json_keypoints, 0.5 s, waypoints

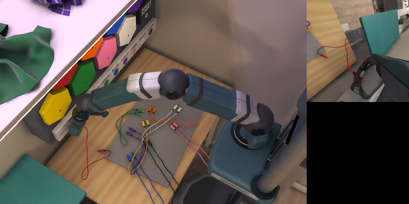R 706 255 295, 47 -44 -77, 2 87 -49, 2, tips 18 33 107, 19 54 109, 7 46 63. Base. Camera 95 681 1493, 27 -48 -83, -86 -51 1
{"arm": {"points": [650.4, 308.4, 387.1, 706.2, 246.0, 300.5, 706.6, 264.8, 289.9], "thumb": [18.0, 33.4, 106.7], "index": [18.8, 54.4, 108.8], "middle": [6.6, 45.5, 62.6]}, "base": [0.0, 0.0, 0.000]}

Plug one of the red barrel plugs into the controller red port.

{"arm": {"points": [655.1, 311.5, 392.0, 710.9, 249.9, 304.8, 711.3, 267.4, 295.0], "thumb": [19.0, 50.4, 97.7], "index": [23.8, 33.4, 90.8], "middle": [6.6, 45.5, 62.7]}, "base": [0.1, 0.0, 0.000]}
